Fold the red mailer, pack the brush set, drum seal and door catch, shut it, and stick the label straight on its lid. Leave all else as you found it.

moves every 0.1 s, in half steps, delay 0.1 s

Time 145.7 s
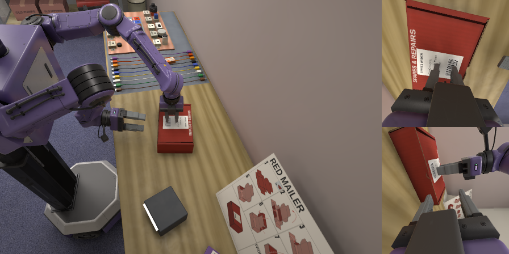C552 R469679386598517504517402501080e446598351 L497690399502600500400502496030e438609454

L500520500
hold
hold
R502502500
hold
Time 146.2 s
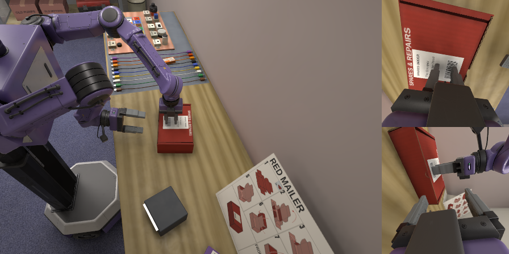C552 R469679386598517504517401501094e446598351 L497692400503600500400503496030e438610454

hold
hold
hold
R504502501
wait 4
L500480498
L499450504e494478513
L503418527
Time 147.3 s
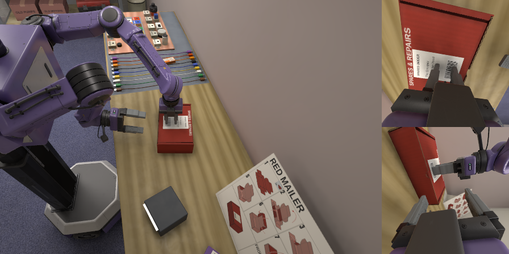C552 R470679386598517504517402501094e446598351 L497691399502600500400502496030e437609454

L504404558498500500540
L504416578484500501540
L503436584467500500540
L503454584455500502524
L503462584451500501500e451528623
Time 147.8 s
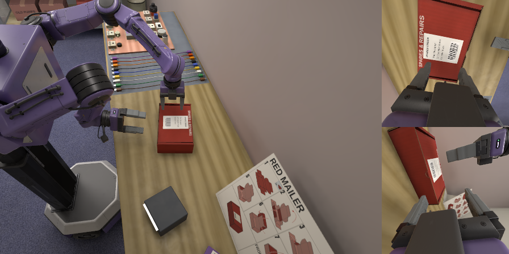C552 R470679386598517504517401500094e446598351 L497675411502599490400502495089e431603471

L501464584449502501500e448540615
L500464577451502499500
L500474557465500500500
hold
hold
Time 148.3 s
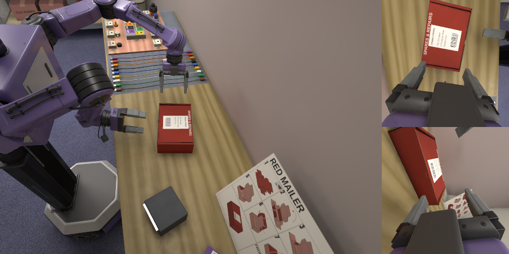C552 R470679386598517504517402501094e446598352 L497668426502591459400500496094e423609489

L502498500498500500500
hold
hold
hold
R500500500
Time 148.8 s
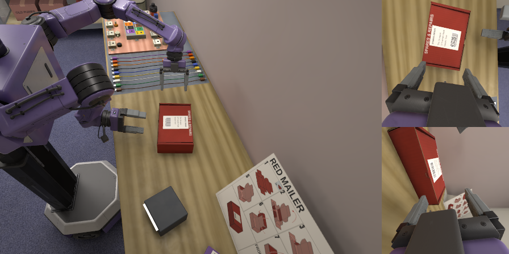C552 R470679386598517504517402500094e446598352 L498668427502591458400501496094e423609489

hold
hold
hold
L498500500
hold
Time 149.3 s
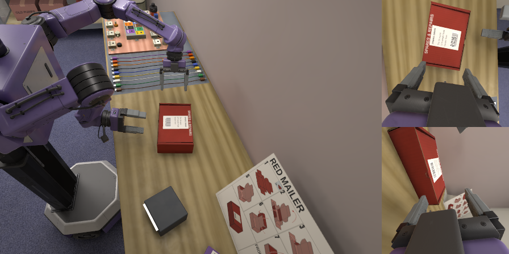C552 R470679386598517504517402501094e446598351 L498668427502591458400501496094e423609489

hold
L500500500
hold
hold
hold
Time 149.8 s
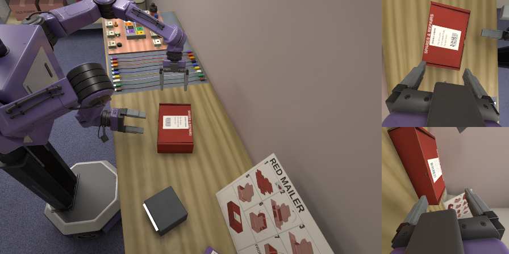C552 R470679386598517504517402500094e446598351 L498668427502591458400501496094e423609489

hold
hold
hold
hold
hold
